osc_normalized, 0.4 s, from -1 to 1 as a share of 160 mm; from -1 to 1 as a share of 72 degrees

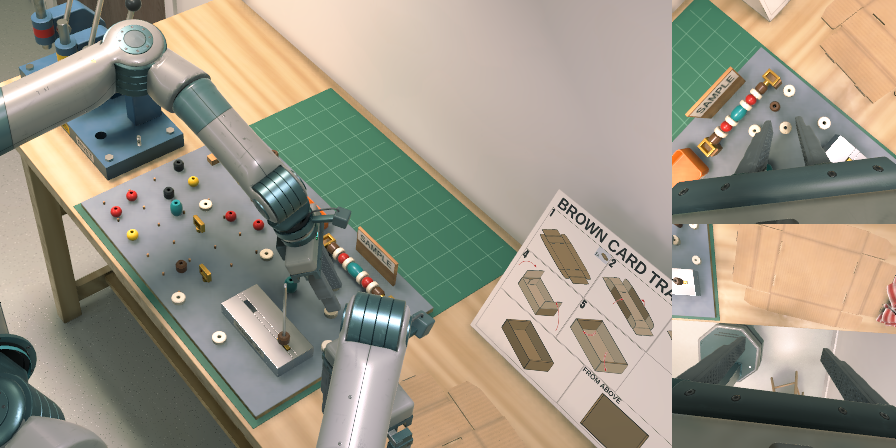R 463 -440 272, 0 0 -100, 0 -100 0, 128. L 668 -78 69, 31 -21 -93, -58 -82 -1, 39. Base. Camera -8 -986 1480, 40 54 -74, 84 -54 5

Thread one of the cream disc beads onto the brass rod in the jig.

[0.000, 0.000, 0.000, 0.000, 0.000, 0.000, -1.00, -0.001, 0.004, -0.221, -0.006, 0.003, 0.000, 0.39, 0.000, 0.000, 0.000]
